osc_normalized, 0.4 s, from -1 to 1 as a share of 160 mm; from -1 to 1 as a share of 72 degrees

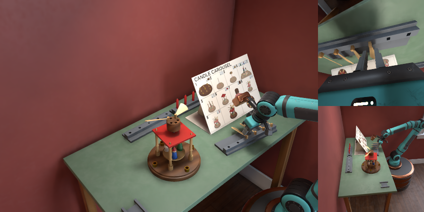R 367 3 70, 40 -9 -91, 20 98 -1, 21. Camera -178 1022 961, 63 -55 -56, -68 -74 -4

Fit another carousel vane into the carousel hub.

[0.006, 0.004, -0.004, 0.000, 0.000, 0.000, 0.62]
